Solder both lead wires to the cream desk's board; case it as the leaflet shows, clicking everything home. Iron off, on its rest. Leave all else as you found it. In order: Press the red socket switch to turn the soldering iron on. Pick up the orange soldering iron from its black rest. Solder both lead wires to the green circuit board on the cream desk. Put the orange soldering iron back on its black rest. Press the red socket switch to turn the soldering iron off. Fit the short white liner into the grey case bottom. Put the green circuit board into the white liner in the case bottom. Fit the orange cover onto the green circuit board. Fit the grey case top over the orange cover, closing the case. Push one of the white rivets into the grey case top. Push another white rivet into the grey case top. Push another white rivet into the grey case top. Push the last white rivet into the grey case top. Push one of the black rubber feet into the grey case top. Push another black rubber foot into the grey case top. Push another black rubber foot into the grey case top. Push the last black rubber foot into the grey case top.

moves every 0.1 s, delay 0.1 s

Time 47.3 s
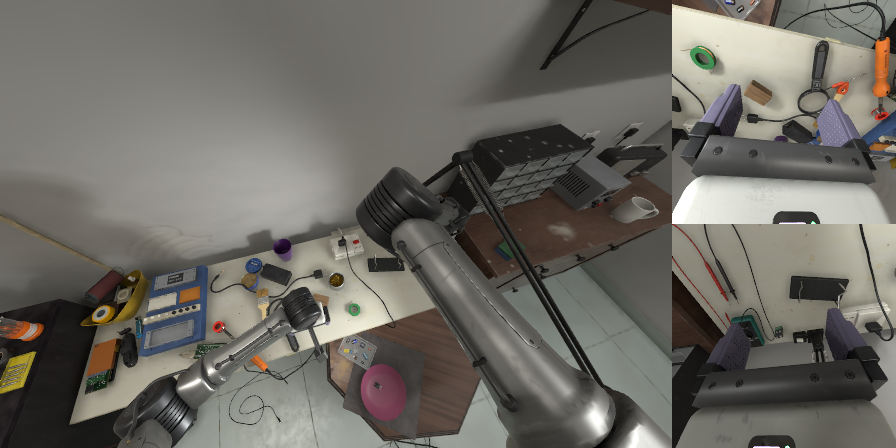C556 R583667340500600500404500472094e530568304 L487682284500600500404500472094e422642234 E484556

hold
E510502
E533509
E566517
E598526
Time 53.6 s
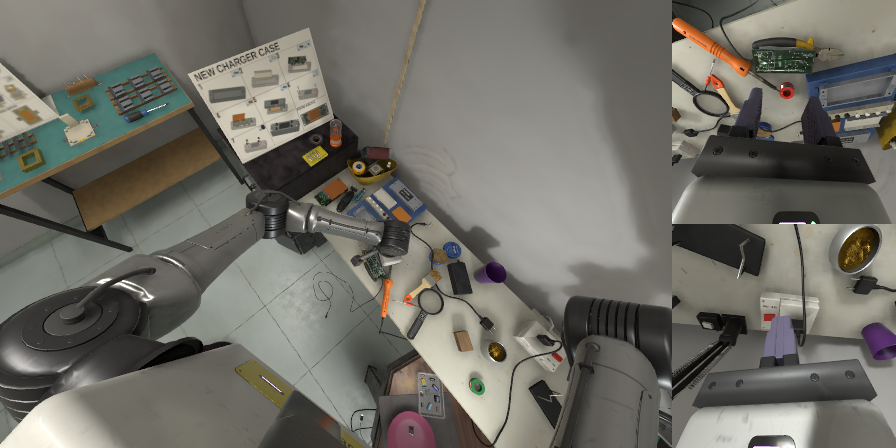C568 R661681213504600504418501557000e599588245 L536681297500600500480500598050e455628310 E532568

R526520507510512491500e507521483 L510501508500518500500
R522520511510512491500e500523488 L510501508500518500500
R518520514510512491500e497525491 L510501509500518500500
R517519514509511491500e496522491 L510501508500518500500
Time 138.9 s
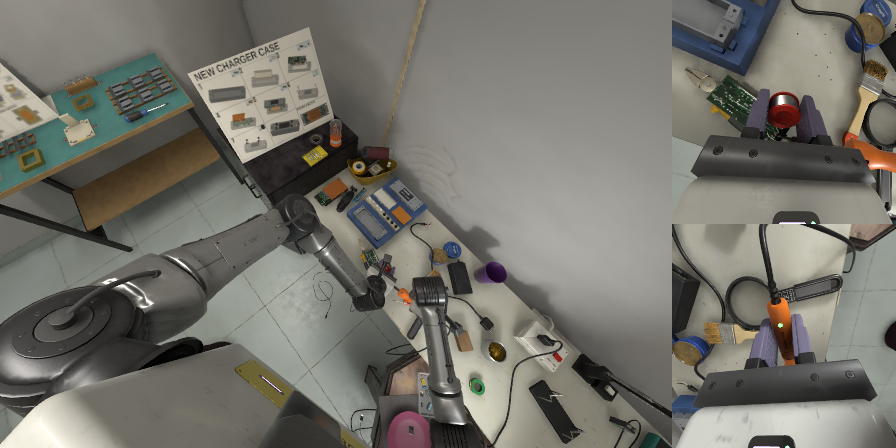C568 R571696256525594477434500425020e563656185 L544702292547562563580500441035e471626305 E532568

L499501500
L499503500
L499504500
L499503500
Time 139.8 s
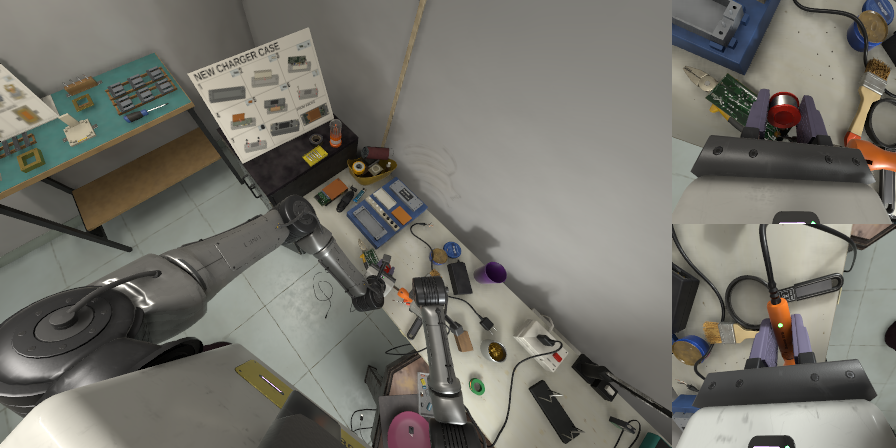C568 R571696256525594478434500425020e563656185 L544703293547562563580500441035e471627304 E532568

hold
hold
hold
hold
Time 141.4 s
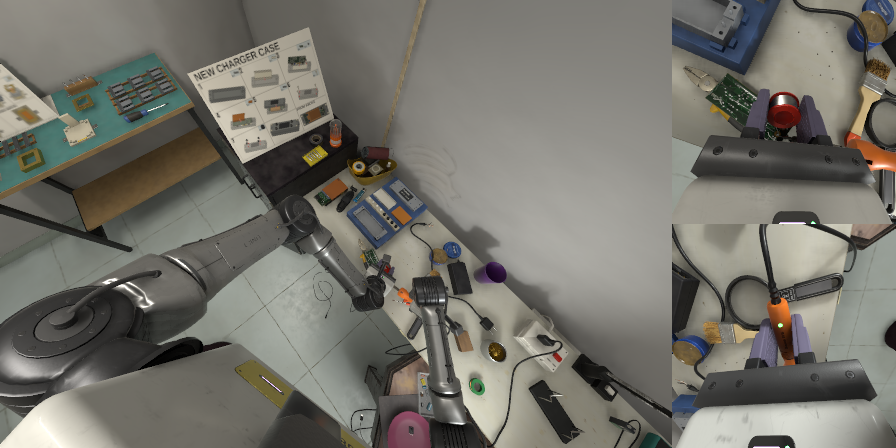C568 R571696256525594478434500425020e563656185 L544703293547562563580500441035e471627304 E532568

L500496500
L501495500
hold
L500499500
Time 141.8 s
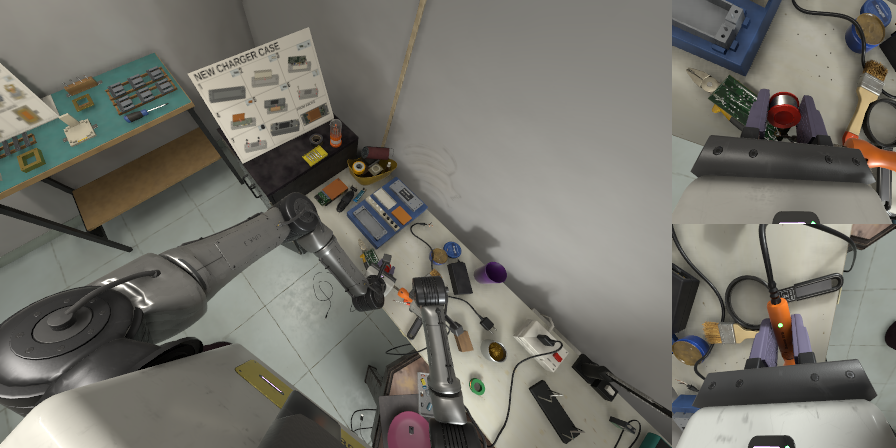C568 R571696256525594478434500425020e563656185 L544702293547562563580500441035e471625305 E532568

hold
hold
R501495498 L501495502
R504489495 L503490505
R512484487 L506486508496497501500
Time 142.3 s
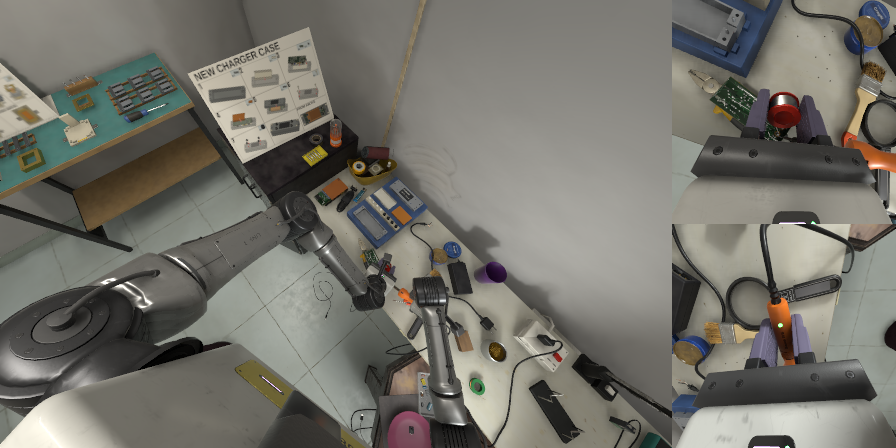C568 R571694255525594477434500425020e563656185 L544700293547562563580500440035e471625306 E532568

R520482478501501501500 L508486511493495502500
R528484472505503505500 L507493510490493503500
R534488470508505508500e512492461 L505502507487491504500
R538493469510506510500e510491459 L504506506486490504500
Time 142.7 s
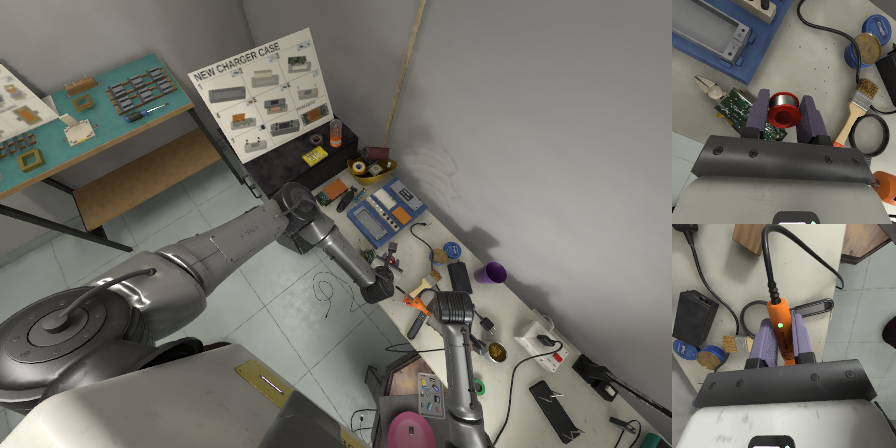C568 R581688246520596482431500427020e569654175 L547696297539571559585496448035e471621309 E532568

R539496470511506511500e509489460 L503507506487490504500
R539496470510505509500e509487462 L503507506487490504500
R540496468508505507500e509485465 L503506506486490504500
R540497466506503505500e510485469 L503506505486491504500
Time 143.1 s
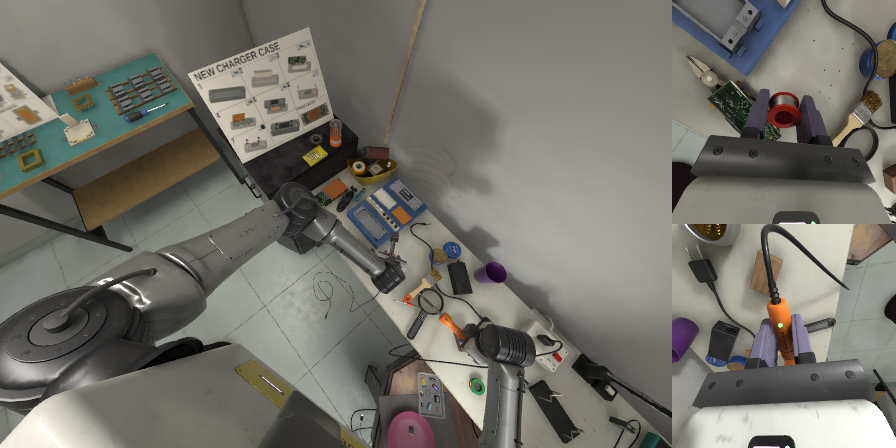C568 R598685232504600496425500433020e573649158 L548699300526584548593493463035e472621309 E532568

R540497465503502503500e510484472 L503506505486491504500
R539497464501501501500e511483475 L503507505487490504500
R539498464e511482477 L503506506487490504500
R539499464e510483478 L503506505486490505500
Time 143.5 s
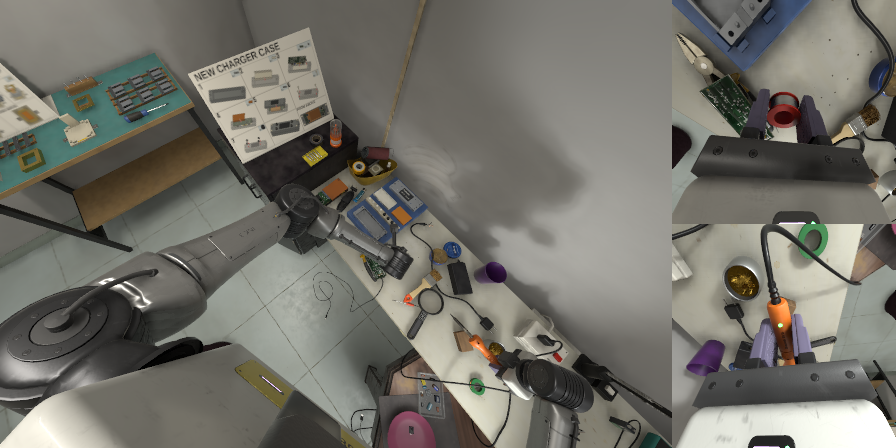C568 R615684217500600500424500435020e578642146 L549702302515593532597492479035e473621308 E532568

R539500464501501499500e508484481 L503506505486491505500
R540501464502502498500e505486482 L503506505487491504500
R539503464502503497500e504488485 L503506505487490504500
R536505466502504496500e502490488 L503511505487491504500
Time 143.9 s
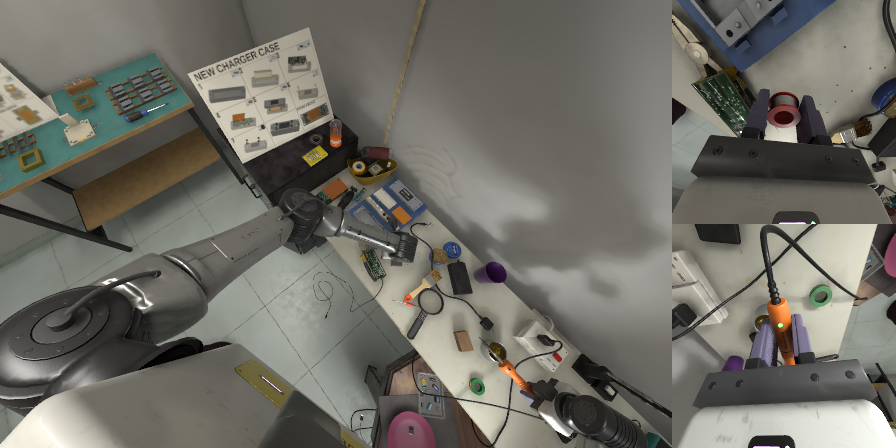C568 R633685201502600502422502437020e581635137 L551705305505599513600496494035e475622305 E532568

R535506469503504495500e501492491 L503516505489492503500
R533507470503504495500e500495493 L502520502494495502500
R532508470504505494500 L500521500498498501500
R532510471505506494500 L500517500
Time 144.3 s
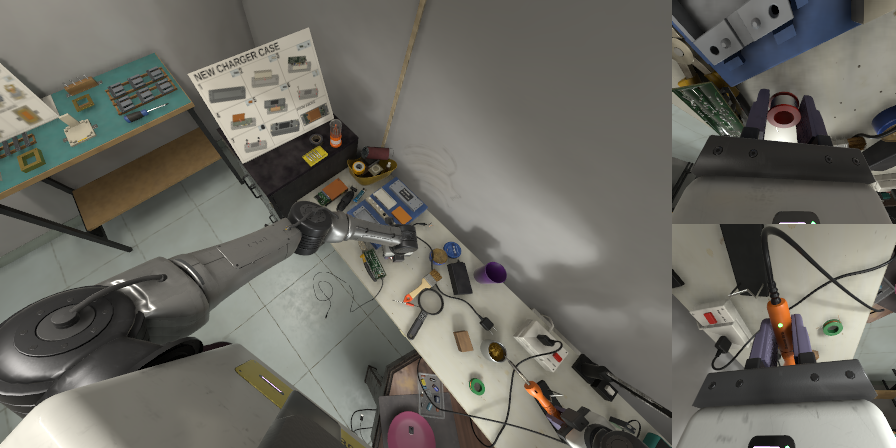C568 R648688188508599506419511442020e582631133 L552713306500600500600500505035e481625299 E532568

R533511471505507493500 L500511501500500500515
R533511473505507493500
R532512473505507493500
R531512473505507492500 L500494501
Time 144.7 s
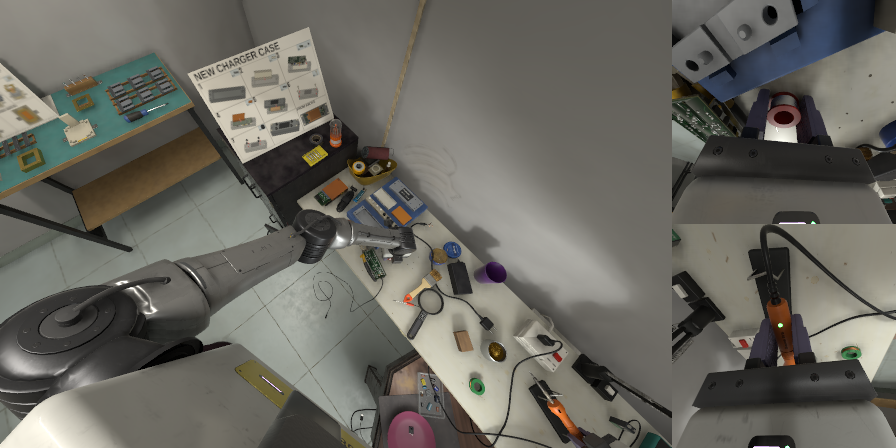C568 R663692175519597513415523452020e583631133 L552716306500600500600500505035e483627294 E532568

R529511474505506493500 L500487500
R523508481504505495500 L500476501500499500500
R515505489502503496500 L502468502500496500500
R507502496501502498500 L504465506500491500500
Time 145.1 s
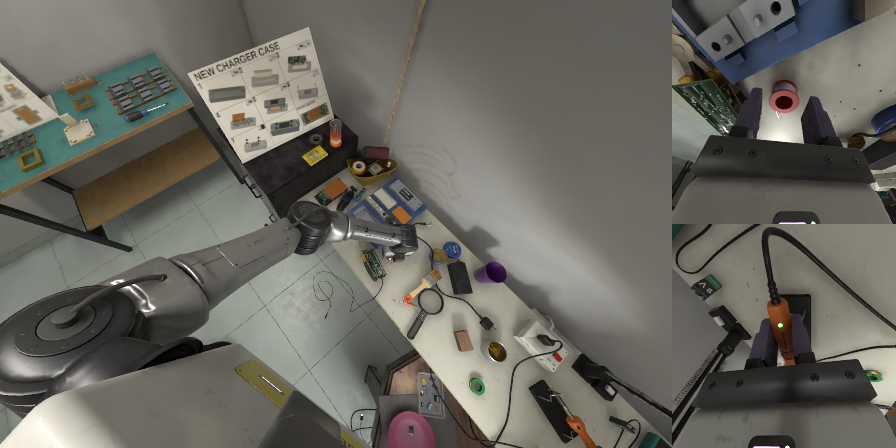C568 R674697165528594517414533461020e585631135 L552709306500600500600500506050e480625299 E532568

L506466507500486500500e497484516
L507471507500484500500
R500500500 L507476507500483500500
L507481507499483501500
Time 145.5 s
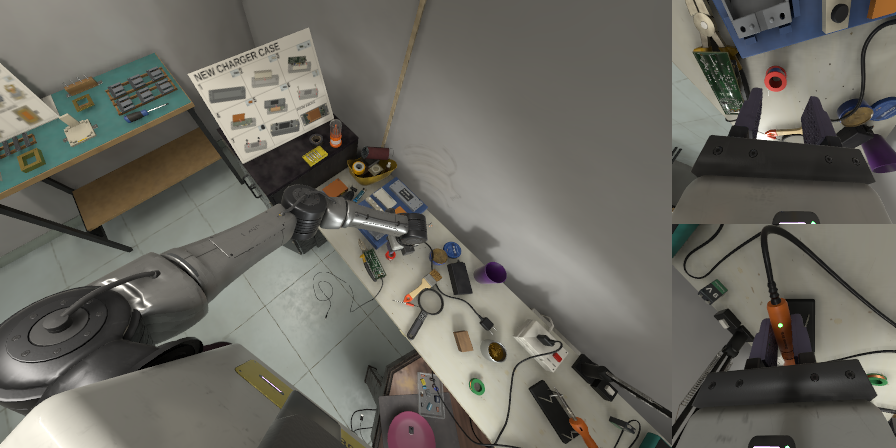C568 R675697165529594517414534462020e586631136 L554695309500600500596500527050e478619306 E532568

L507482508500483500500
L507482507500483500500
L507483507500484500500
L506486506500486500500
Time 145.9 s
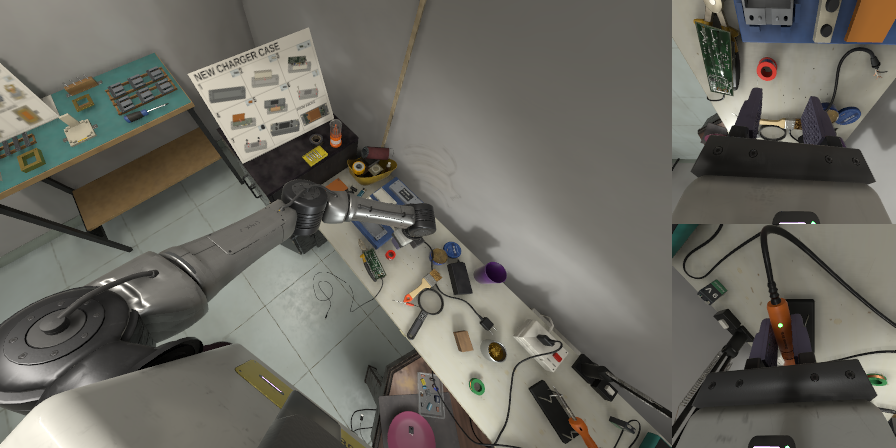C568 R675697164529594517414534462020e586631136 L557687312500600500586500551050e479616308 E532568

L505489505500489500500
L503494503500494500500
L501498501
hold
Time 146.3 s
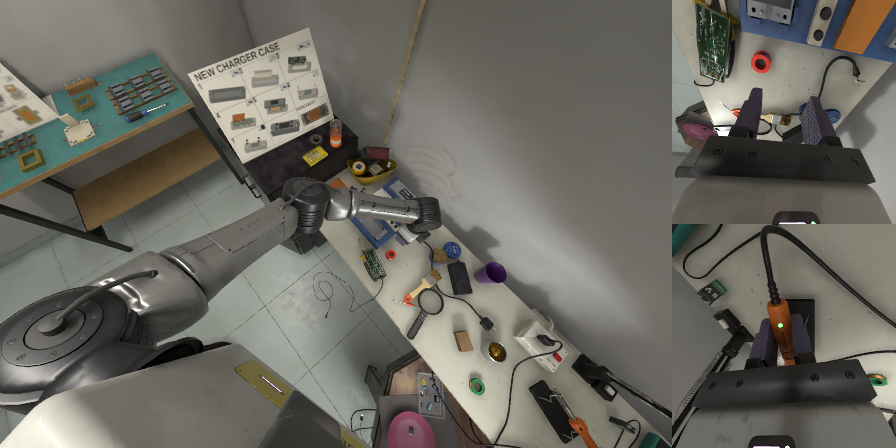C568 R675697164529594517414534462020e586631136 L559683314500600500579500562050e481614308 E532568

hold
R501503501
R503507503
R504513504
R505517505
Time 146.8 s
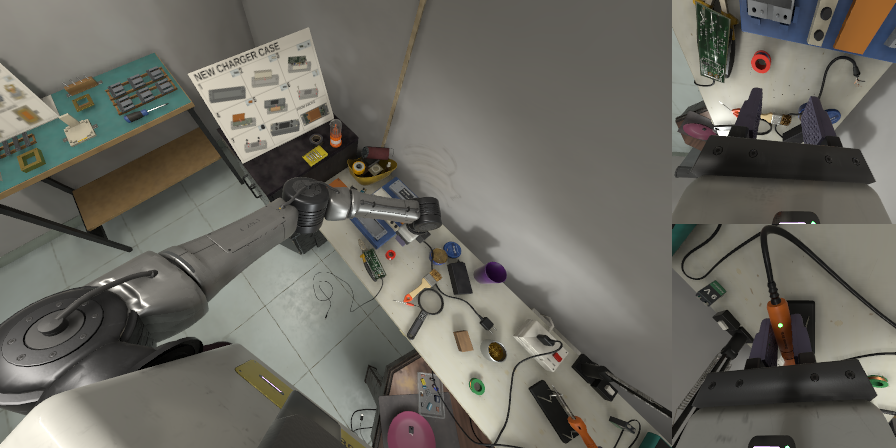C568 R676699165529594518414534462020e586631138 L559683314500600500579500562050e481614308 E532568

R503518503
R501516501
R500512500
R500507500
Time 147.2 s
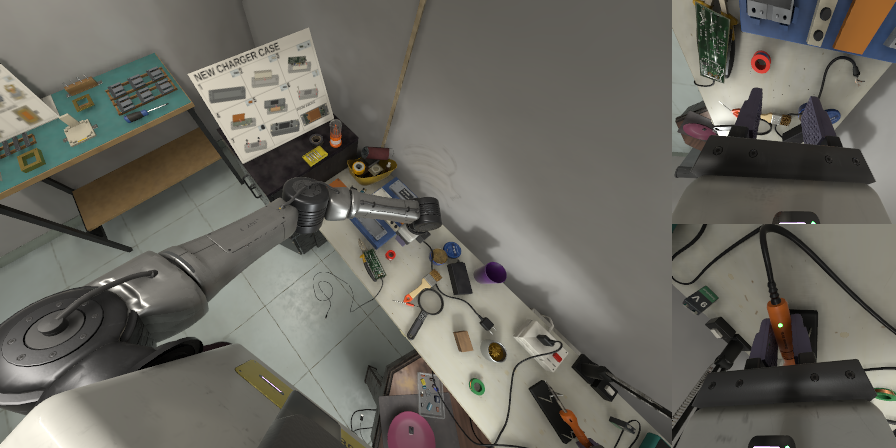C568 R677706166529594517414534462020e589633143 L559683314500600500579500562050e480614308 E532568

R500503500
R500501500
hold
hold
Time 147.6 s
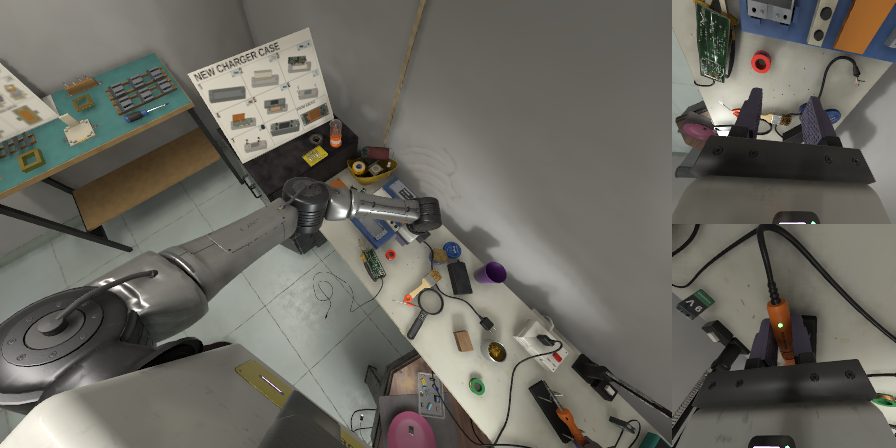C568 R677708166529594517414534462020e589633145 L559683314500600500579500562050e480614308 E532568

R500500500500500500514
hold
hold
hold
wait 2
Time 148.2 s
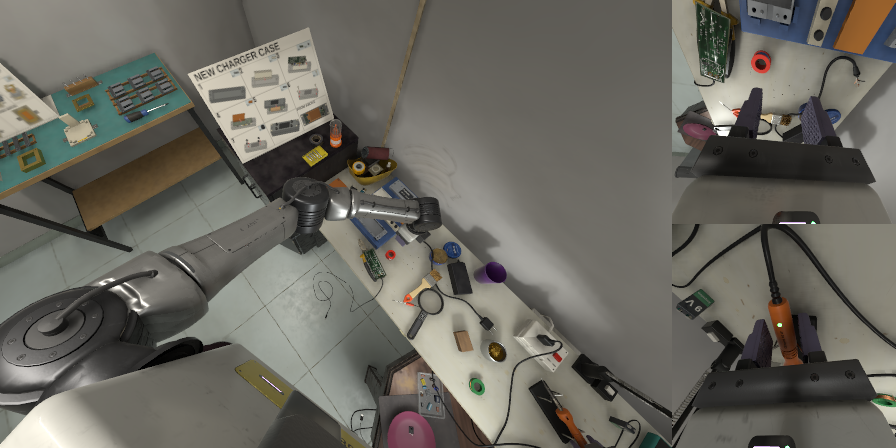C568 R677708166529594517414534462034e589633145 L559683314500600500579500562050e480614308 E532568

R499497500
R497491499
R494483499500499500496e490500486
R492476502
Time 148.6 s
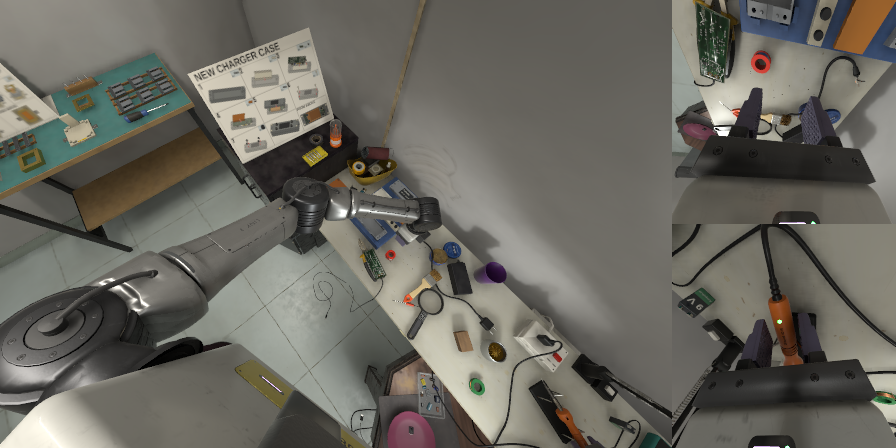C568 R676707166530594517414534462034e588633143 L559683314500600500579500562050e480614308 E532568

R492475514500500500500
R494480530
R495486544501501500500
R496488551501502501500
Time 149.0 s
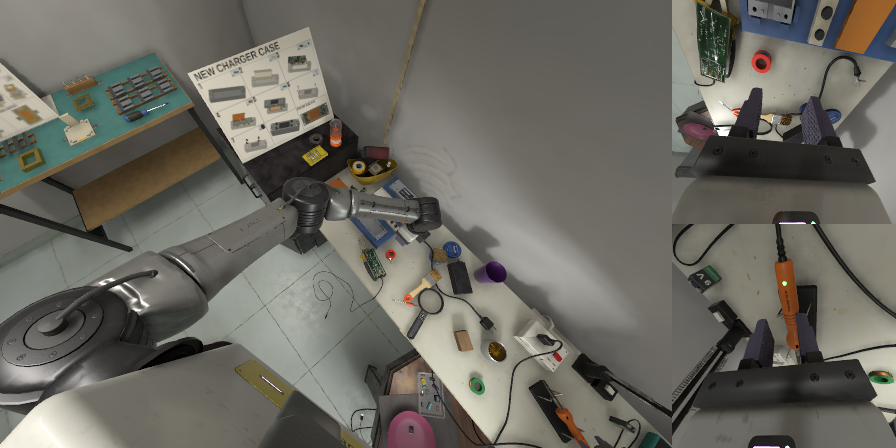C568 R673697172530594517414534462030e585633138 L559683314500600500579500562050e481614308 E532568

R498490549502506502500
R501494544505512502500
R502498536506516503500
R503501528506517504500
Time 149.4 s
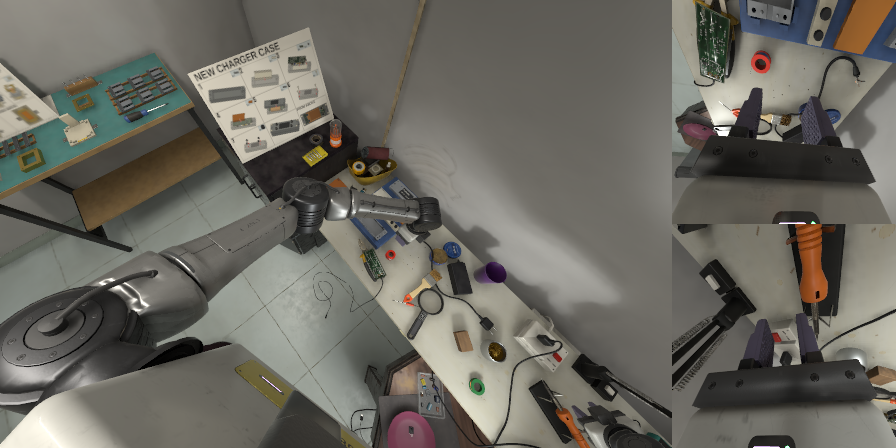C568 R672692193530594518410534472030e587637147 L559683314500600500579500562050e480614308 E532568

R504502521506517504500
R505502517506517504500
R504503515506517504500e500507523
R504504514506517503500
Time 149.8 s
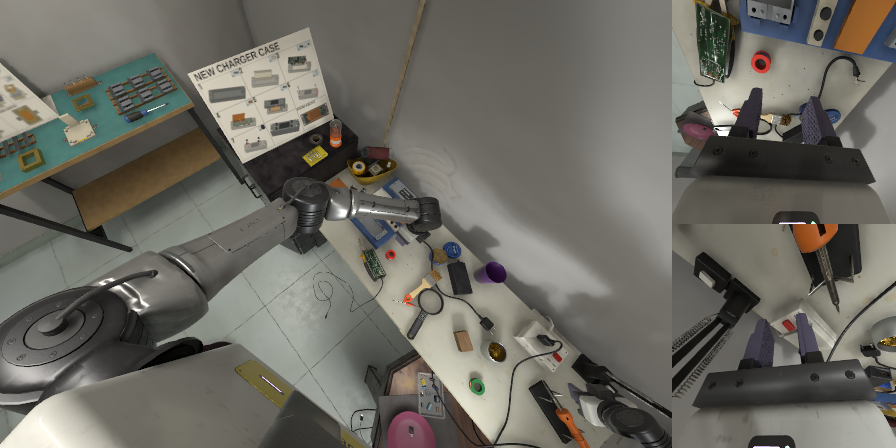C568 R674693203529594519404529499030e588640158 L559683314500600500579500562050e480614308 E532568

R505505513506517503500
R506504511506517504500
R505504510506517504500
R505504510506517503500
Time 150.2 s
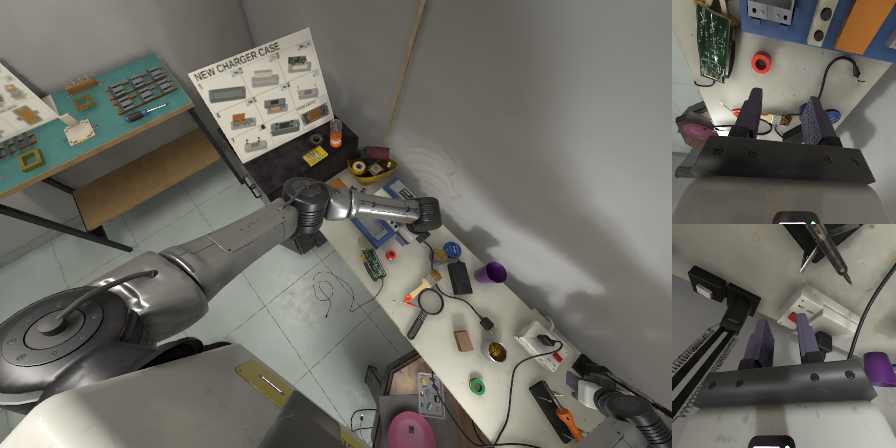C568 R676695209528594520406522527030e588642167 L559683314500600500579500562050e481614308 E532568

R505504511506517503500
R505505512506517504500
R505504511506517504500
R505504511506517503500
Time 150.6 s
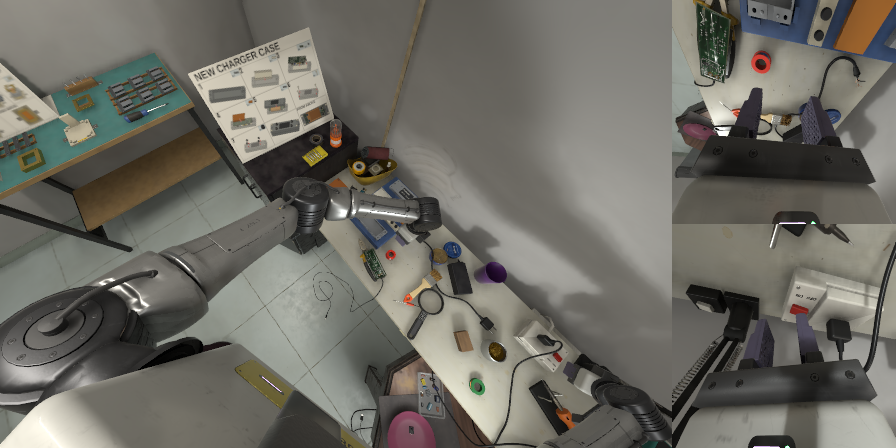C568 R678697214528593522416514552030e589642175 L559683314500600500579500562050e481614308 E532568

R505505511506517503500
R506506511506517504500
R506509511505514503500
R506515509503509502500
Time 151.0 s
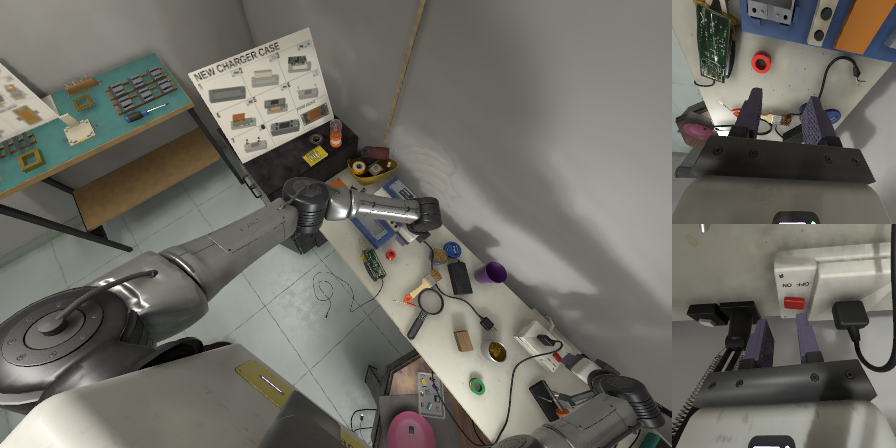C568 R680699219529593523432503573030e591641183 L559683314500600500579500562050e481614308 E532568

R504517505502504501500
R502513501
R500508499
R500504500
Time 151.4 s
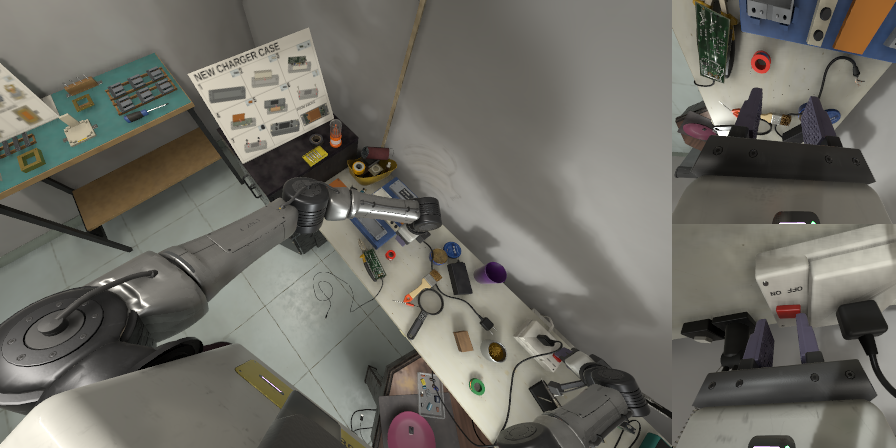C568 R682705221529593524438499578031e594638188 L559683314500600500579500562050e480614308 E532568

hold
hold
R499497499
R497488497
R493475495
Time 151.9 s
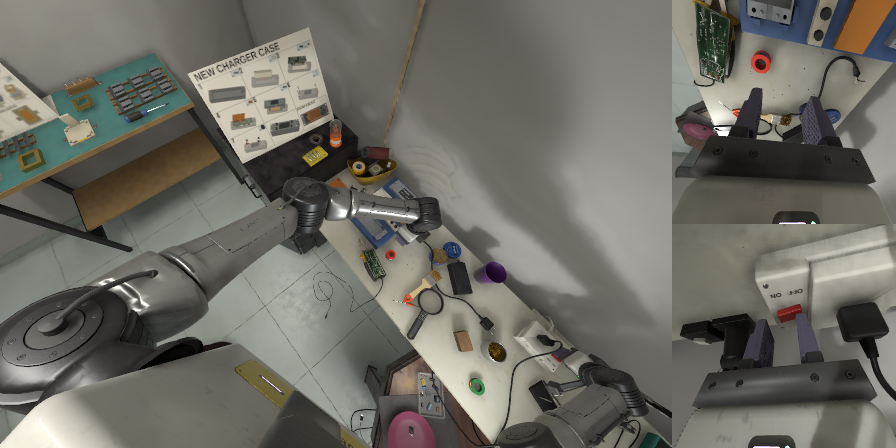C568 R682705221529593524438499578030e594639188 L559683314500600500579500562050e480614308 E532568

R488465493
R478463489e474519479
R467466486e468521477
R457474485
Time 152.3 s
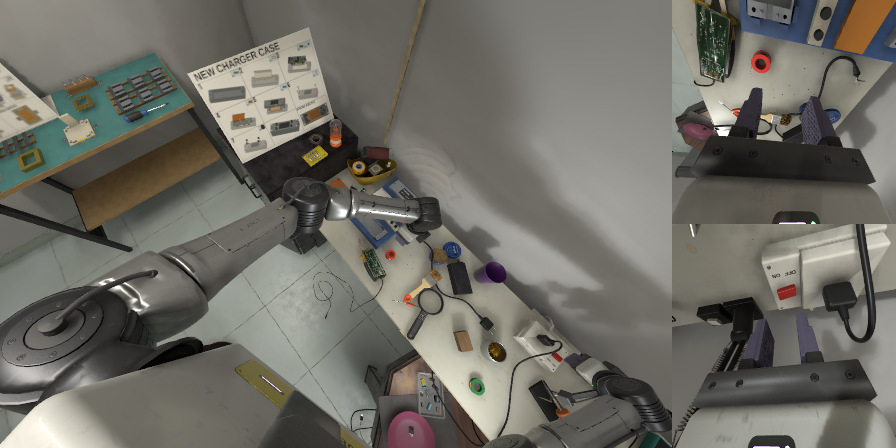C568 R676692218529593524438500578030e586645180 L559683314500600500579500562050e480614308 E532568

R453480486
R451484490499500501500
R449486496498500502500
R449490506497500504500
